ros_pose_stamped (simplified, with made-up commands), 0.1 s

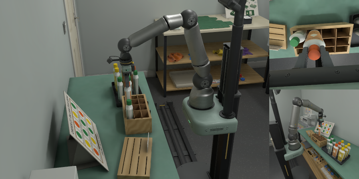R 487 42 273, 0 0 -100, 1 -100 0, 28. Base. Camera 582 1543 1032, -8 -88 -47, -99 11 -4
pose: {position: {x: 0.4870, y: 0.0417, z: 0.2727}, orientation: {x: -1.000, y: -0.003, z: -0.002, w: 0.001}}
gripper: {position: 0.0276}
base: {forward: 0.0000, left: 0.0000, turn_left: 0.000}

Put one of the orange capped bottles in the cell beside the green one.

pose: {position: {x: 0.4871, y: 0.0417, z: 0.2352}, orientation: {x: -1.000, y: -0.003, z: -0.001, w: 0.001}}
gripper: {position: 0.0176}
